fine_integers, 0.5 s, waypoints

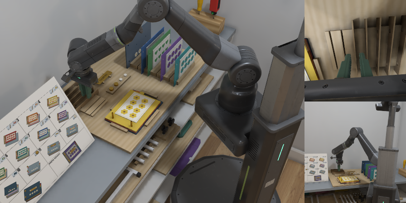R 402 514 870, 0 0 -100, 87 50 0, 17. Base. Camera -764 841 1961, 63 -35 -69, -49 -87 -1
40218,51359,87025,-15784,-27159,85,1707,0,0,0

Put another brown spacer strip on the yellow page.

40252,51381,84347,-15838,-27019,168,1707,-4,8,2
